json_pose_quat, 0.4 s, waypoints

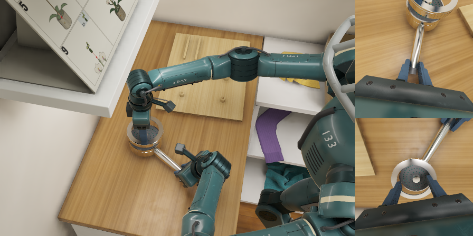R 605 -31 79, 0 -1 -100, -30 95 -1, 66. L 459 45 21, 52 -25 -81, -43 -90 0, 22. Base. Camera 283 620 1077, 19 -58 -80, -95 -31 0
{"right": {"position": [0.605, -0.031, 0.079], "rotation": [0.003, 0.154, -0.988, 0.005], "gripper": 0.066}, "left": {"position": [0.459, 0.045, 0.021], "rotation": [0.068, 0.929, -0.209, 0.297], "gripper": 0.022}, "base": [0.000, 0.000, 0.000]}

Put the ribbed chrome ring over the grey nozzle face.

{"right": {"position": [0.605, -0.026, 0.070], "rotation": [0.003, 0.154, -0.988, 0.004], "gripper": 0.073}, "left": {"position": [0.460, 0.045, 0.021], "rotation": [0.068, 0.929, -0.208, 0.298], "gripper": 0.000}}
